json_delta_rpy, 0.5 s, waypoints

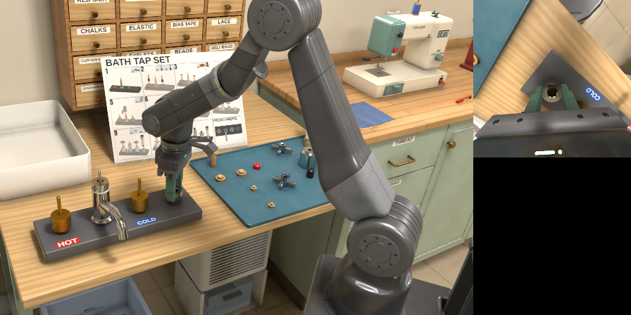R 544 -147 65, 0 0 -100, -7 100 0, 36. Camera 158 769 760, 22 -83 -51, -95 -30 9

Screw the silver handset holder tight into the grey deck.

{"arm": {"position": {"x": -0.2, "y": 0.0, "z": -0.7}, "rotation": {"roll": -0.1, "pitch": -0.1, "yaw": 1.0}, "grip": 0.43}}
